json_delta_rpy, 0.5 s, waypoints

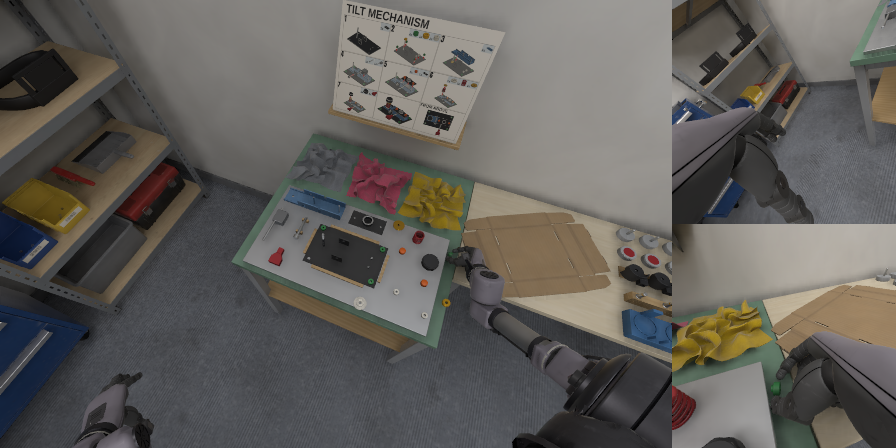R 305 -586 772, 61 9 -79, -2 -99 -12, 12, tips 14 28 124, 22 66 125, 5 44 74, -11 40 67, -27 37 60. L 455 338 888, 0 0 -100, -100 0 0, 96, tips 15 12 123, 26 -105 124, 5 -106 125, -16 -106 122, -40 -102 103. Base. Head -36 60. Camera 214 -39 1668, 41 -29 -87, -58 -81 0

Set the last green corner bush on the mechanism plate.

{"right": {"position": {"x": 1.7, "y": 0.9, "z": 0.3}, "rotation": {"roll": 0.0, "pitch": -0.1, "yaw": 0.0}, "grip": 0.02, "thumb": {"thumb_x": 1.4, "thumb_y": 5.7, "thumb_z": -0.1}, "index": {"index_x": -1.4, "index_y": -7.7, "index_z": 0.0}, "middle": {"middle_x": 0.0, "middle_y": 0.0, "middle_z": -0.6}, "ring": {"ring_x": 0.0, "ring_y": 0.0, "ring_z": 0.3}, "little": {"little_x": 0.0, "little_y": 0.0, "little_z": 0.3}}, "left": {"position": {"x": 0.7, "y": 0.4, "z": 0.3}}, "head": {"pan": 0.1, "tilt": 0.0}}
